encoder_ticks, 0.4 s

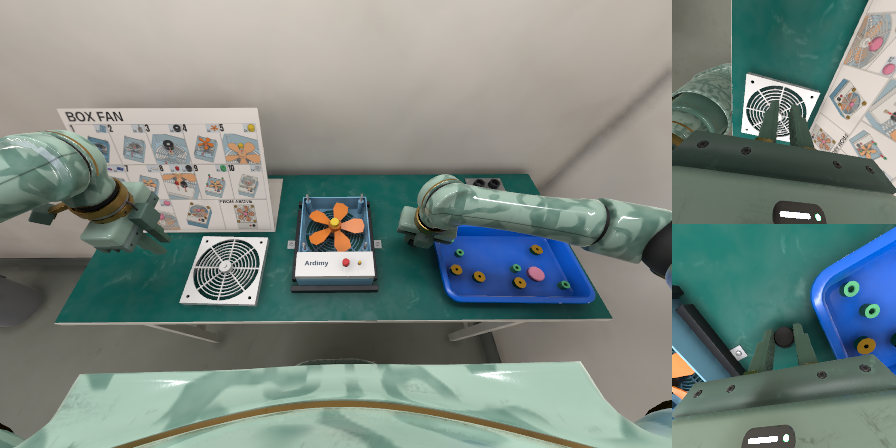R joints 66 47 -86 116 79 -97 119, 434 -205 35, 19 -6 -98, -31 -95 0, 26. L joints 53 74 -53 126 112 -110 -8, 378 340 141, -1 0 -100, 100 -1 -1, 16. Torso joints 293. Base. Camera 153 -1 563, 53 -1 -85, -2 -100 0
2803,2583,1065,3365,2945,941,3407,26,2651,2891,1445,3479,3324,796,1962,16,293,0,0,2048

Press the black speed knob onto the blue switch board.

2705,2630,1007,3470,2476,1009,3401,0,2651,2891,1444,3479,3324,796,1963,16,293,0,0,2048
